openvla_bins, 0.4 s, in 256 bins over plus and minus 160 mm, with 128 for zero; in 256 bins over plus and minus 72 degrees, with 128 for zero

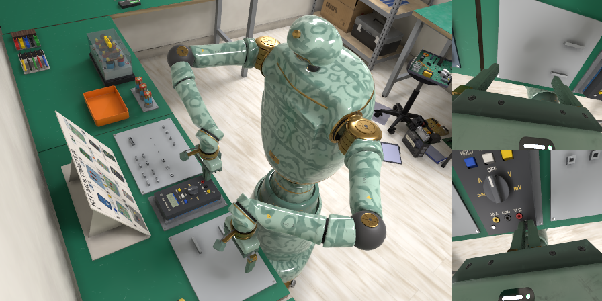R -68 91 1395, -8 67 74, -54 -65 53, 7. L 36 294 1131, -8 67 74, -48 -67 56, 110. Base. Camera 1953, 8 -67 -73

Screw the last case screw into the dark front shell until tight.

128 129 127 125 150 152 0 128 128 128 128 128 128 255 128 128 128
